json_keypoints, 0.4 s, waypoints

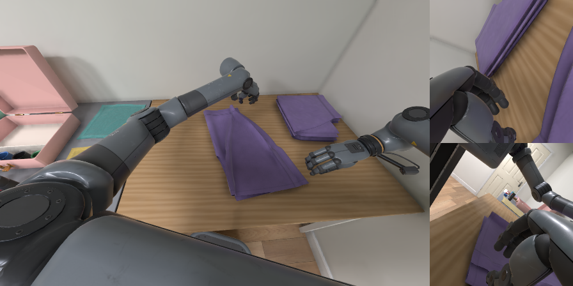R 427 -268 76, -13 36 -92, -33 86 38, 31, tips 17 23 124, 26 70 125, 6 70 125, -15 70 121. L 751 12 81, 36 14 -92, -37 93 0, 30, tips 17 -24 124, 26 -70 125, 6 -70 124, -15 -70 121. Base. Head 14 52. Camera 123 18 518, 60 15 -79, 24 -97 0
{"right": {"points": [442.3, -311.3, 186.8, 435.2, -289.5, 66.3, 418.3, -246.1, 85.8], "thumb": [17.1, 23.2, 123.8], "index": [25.6, 70.3, 125.0], "middle": [5.6, 70.2, 124.6], "ring": [-14.7, 70.1, 120.9]}, "left": {"points": [708.4, -4.6, 191.5, 741.8, 35.2, 80.5, 760.3, -11.2, 80.7], "thumb": [16.8, -23.7, 123.6], "index": [25.6, -69.9, 124.6], "middle": [5.6, -70.4, 124.4], "ring": [-14.7, -70.1, 120.7]}, "base": [0.0, 0.0, 0.000], "head": [0.244, 0.909]}

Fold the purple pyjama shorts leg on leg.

{"right": {"points": [449.3, -284.7, 193.8, 441.9, -275.1, 70.9, 433.0, -220.6, 89.5], "thumb": [17.0, 20.0, 123.9], "index": [25.8, 72.7, 125.0], "middle": [5.6, 73.6, 124.6], "ring": [-14.8, 73.2, 120.9]}, "left": {"points": [677.2, 9.7, 200.8, 697.6, 48.5, 85.6, 728.5, 2.5, 89.0], "thumb": [16.8, -20.7, 123.6], "index": [25.6, -72.9, 124.6], "middle": [5.6, -72.4, 124.4], "ring": [-14.7, -73.1, 120.7]}, "head": [0.245, 0.909]}
